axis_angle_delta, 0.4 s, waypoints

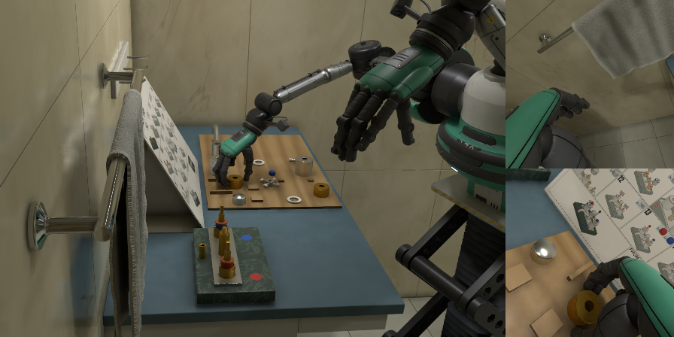R 432 -488 30, -1 0 -100, 100 8 -1, 52, tips 15 13 124, 24 80 126, 6 80 125, -10 41 66, -21 39 60. L 560 206 402, 0 0 -100, -100 0 0, 96, tips 15 12 123, 21 -106 124, 4 -106 125, -13 -107 122, -28 -104 102. Base. Camera 1053 780 669, -43 -81 -39, -89 45 5

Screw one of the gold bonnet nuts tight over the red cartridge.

right position: 0.0 0.0 0.0; gripper: 2.6; thumb: 0.1 1.9 -0.2; index: 0.0 -1.2 -0.1; middle: 0.0 -1.2 -0.2; ring: 0.0 0.0 -0.2; little: 0.0 0.0 -0.2
left position: 0.0 0.0 0.0
base: 0.0 0.0 0.0
